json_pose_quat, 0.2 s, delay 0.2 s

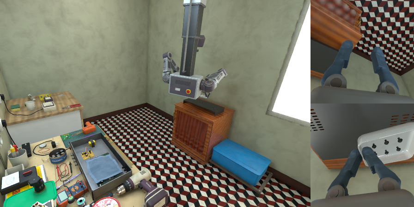R 435 -143 126, 20 -3 -98, 14 99 0, 1. L 290 234 191, 0 0 -100, 0 100 0, 32. Base. Camera -1490 -533 758, 80 47 -38, 52 -85 4
{"right": {"position": [0.435, -0.143, 0.126], "rotation": [0.100, 0.069, 0.993, -0.008], "gripper": 0.001}, "left": {"position": [0.290, 0.234, 0.191], "rotation": [0.000, -0.001, -1.000, -0.001], "gripper": 0.032}, "base": [0.000, 0.000, 0.000]}

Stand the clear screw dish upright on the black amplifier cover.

{"right": {"position": [0.473, -0.134, 0.055], "rotation": [0.104, 0.149, 0.983, -0.014], "gripper": 0.000}}
